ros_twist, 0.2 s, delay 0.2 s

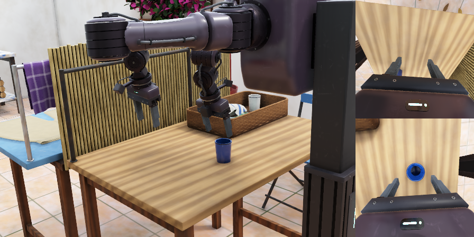R 319 6 120, 0 -26 -96, -100 0 0, 87. L 402 247 203, 8 -18 -98, 100 0 8, 70. Camera -588 998 583, 72 -63 -29, -67 -74 -5

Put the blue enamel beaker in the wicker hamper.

right_twist: {linear: {x: -0.004, y: -0.024, z: -0.088}, angular: {x: 0.00, y: 0.00, z: 0.00}}
right_gripper: {position: 0.083}
left_twist: {linear: {x: 0.000, y: 0.000, z: 0.000}, angular: {x: 0.00, y: 0.00, z: 0.00}}
left_gripper: {position: 0.070}
